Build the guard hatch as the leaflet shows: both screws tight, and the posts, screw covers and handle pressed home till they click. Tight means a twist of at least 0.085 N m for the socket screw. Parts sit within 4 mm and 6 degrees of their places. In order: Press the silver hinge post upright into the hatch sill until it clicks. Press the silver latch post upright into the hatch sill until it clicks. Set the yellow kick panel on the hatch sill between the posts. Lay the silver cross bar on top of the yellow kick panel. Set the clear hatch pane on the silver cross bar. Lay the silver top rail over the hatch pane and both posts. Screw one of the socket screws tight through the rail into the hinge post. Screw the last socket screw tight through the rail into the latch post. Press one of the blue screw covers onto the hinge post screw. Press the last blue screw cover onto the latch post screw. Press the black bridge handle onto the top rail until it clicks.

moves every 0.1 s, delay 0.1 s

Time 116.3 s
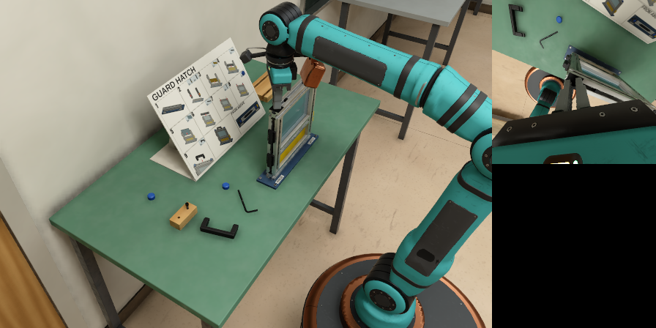C542 R526671498500600500511500599009

R501503500500528500510
R501502500500492500500
R501498499500462500500
R501495498500441500500
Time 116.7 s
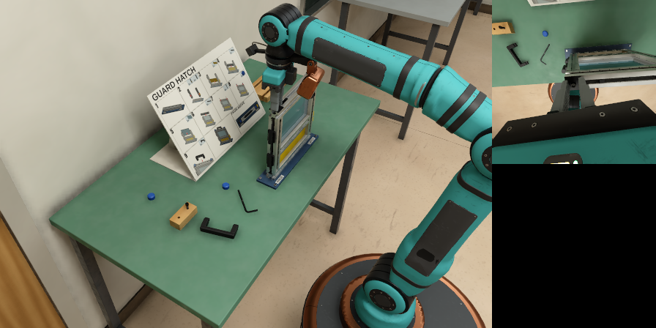C542 R526672499500600500536500593019

R501496499500432500500
R501498499500428500500
R501498500500427500500
R501498499500427500500
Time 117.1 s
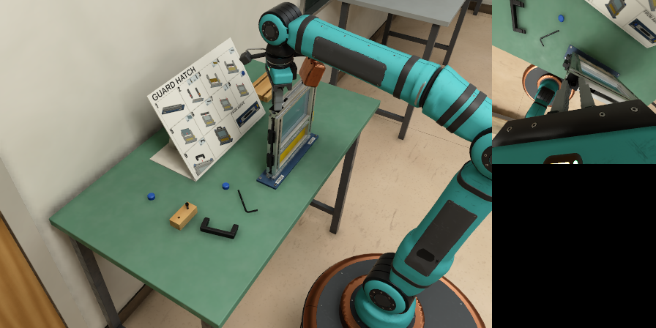C542 R526671498500600500467500594019

R501499499500427500500
R501499499500426500500
R501499499500426500500
R501499500500426501500
